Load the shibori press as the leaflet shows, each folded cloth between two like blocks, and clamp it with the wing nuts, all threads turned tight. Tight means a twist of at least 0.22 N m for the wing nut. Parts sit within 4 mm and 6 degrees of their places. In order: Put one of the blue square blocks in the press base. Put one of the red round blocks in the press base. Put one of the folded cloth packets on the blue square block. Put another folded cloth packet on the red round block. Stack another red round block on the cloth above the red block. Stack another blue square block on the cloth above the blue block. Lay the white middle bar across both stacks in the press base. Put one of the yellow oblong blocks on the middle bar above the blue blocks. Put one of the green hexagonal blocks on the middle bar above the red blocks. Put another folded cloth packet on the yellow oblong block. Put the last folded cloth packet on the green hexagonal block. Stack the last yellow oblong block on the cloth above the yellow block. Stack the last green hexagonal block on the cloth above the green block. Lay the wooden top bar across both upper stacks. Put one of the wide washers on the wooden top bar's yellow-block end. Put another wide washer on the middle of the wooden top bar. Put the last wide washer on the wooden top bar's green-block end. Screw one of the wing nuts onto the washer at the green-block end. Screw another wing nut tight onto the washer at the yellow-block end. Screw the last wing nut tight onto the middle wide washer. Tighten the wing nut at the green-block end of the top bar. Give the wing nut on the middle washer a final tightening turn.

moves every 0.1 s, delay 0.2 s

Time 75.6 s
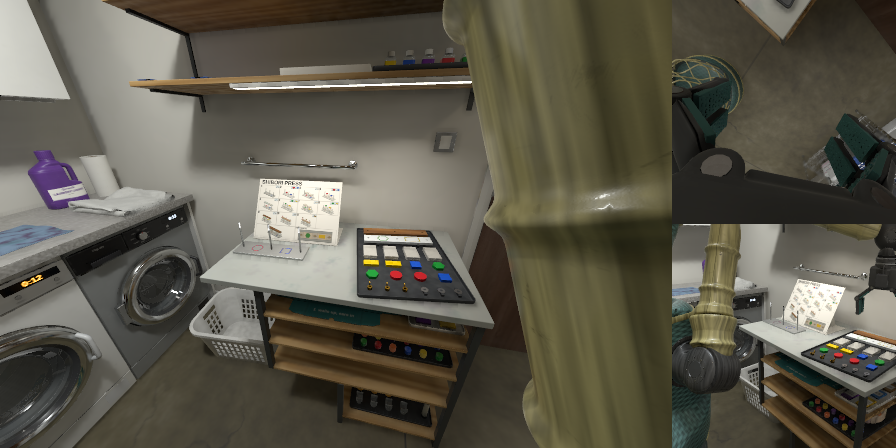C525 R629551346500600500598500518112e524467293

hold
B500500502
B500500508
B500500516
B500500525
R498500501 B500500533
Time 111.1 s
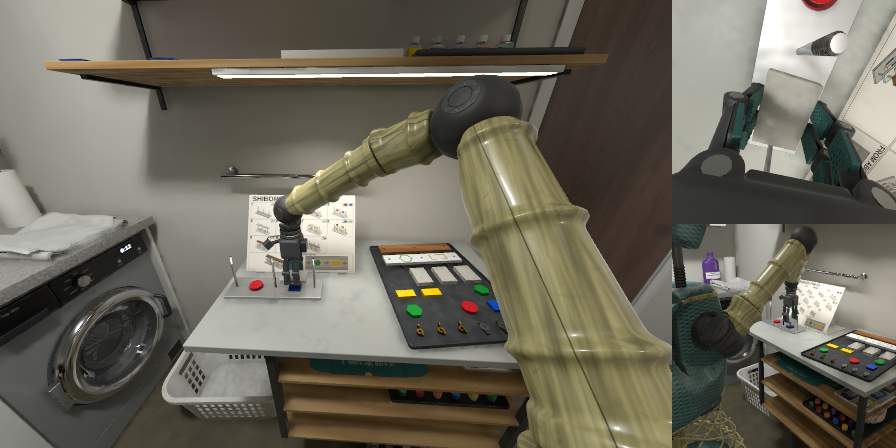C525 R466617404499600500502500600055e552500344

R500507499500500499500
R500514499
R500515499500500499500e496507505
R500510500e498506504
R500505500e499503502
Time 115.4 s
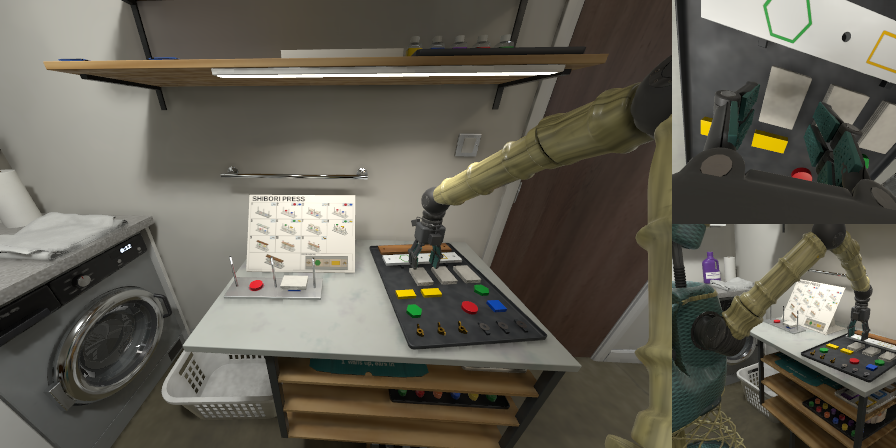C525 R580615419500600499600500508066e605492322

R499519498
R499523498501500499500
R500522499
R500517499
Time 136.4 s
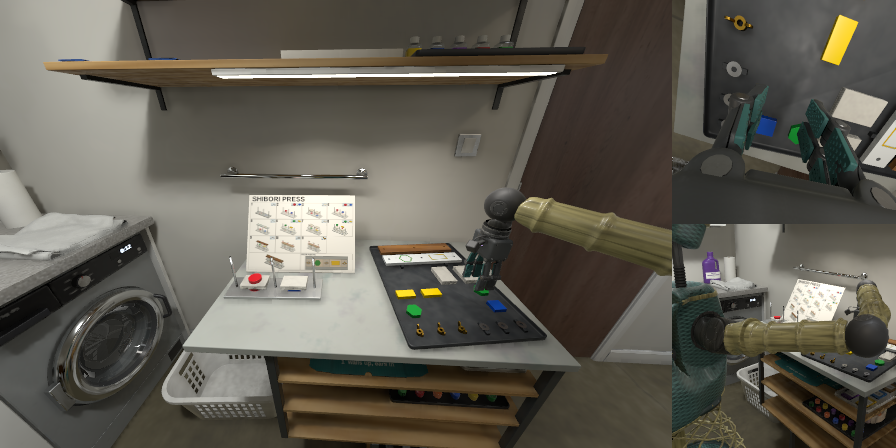C525 R613608384499600501491499600048e678565283

R525518497
R509511498
R500502499500500498500
hold
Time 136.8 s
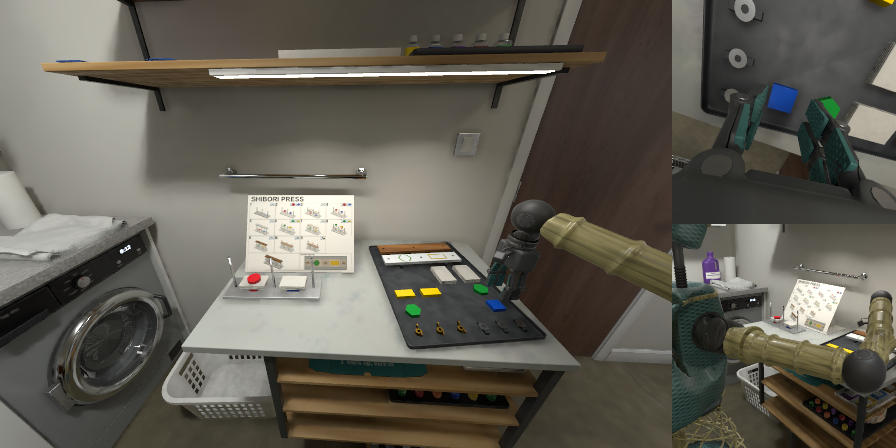C525 R625616382499600500491499600048e678579277

hold
hold
hold
R498500500
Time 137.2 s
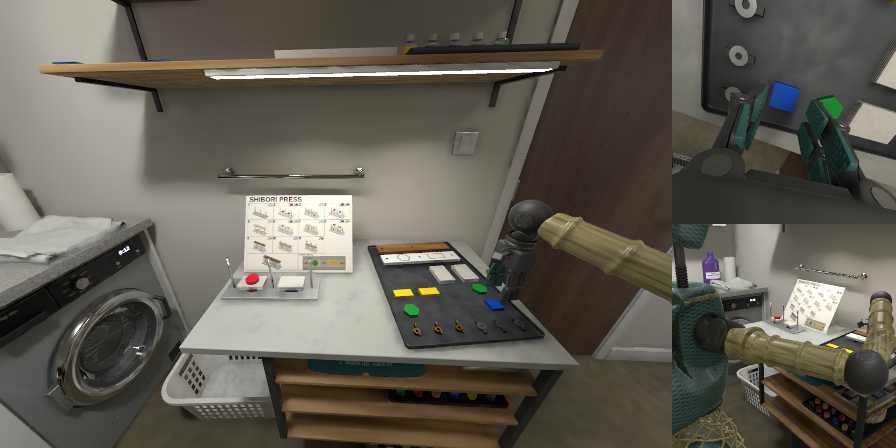C525 R623615382500600501491499600048e677578278

R499501500
hold
R502502500
hold
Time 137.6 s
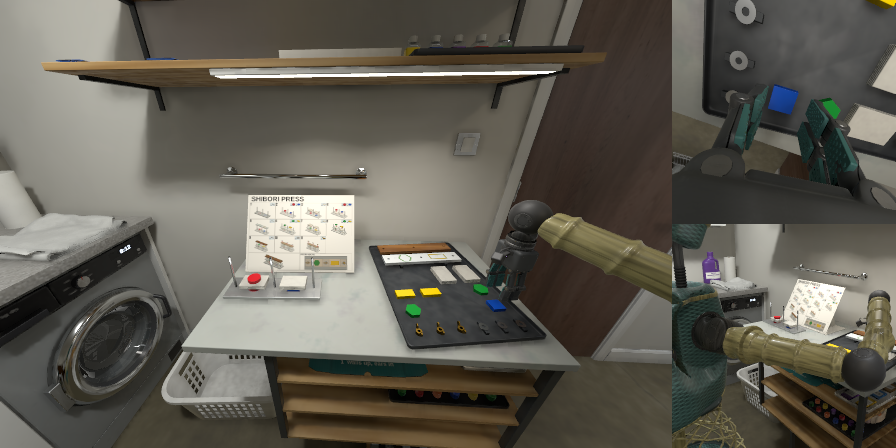C525 R625614383501600501491500600048e680578278

hold
hold
hold
hold
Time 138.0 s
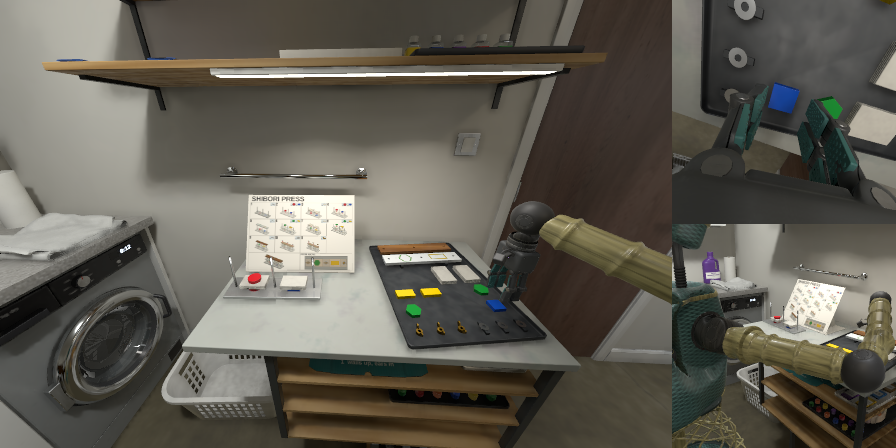C525 R625615383500600500491500600048e679579277

hold
R498509499
R499520499
R500525500500501499500
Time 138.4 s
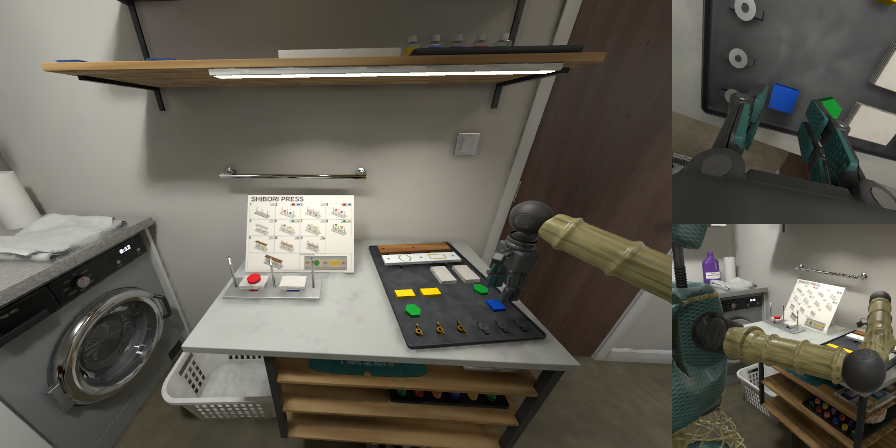C525 R624617382501600501491500600048e679579278

R501523500
R501519500
R501514499
R499506499
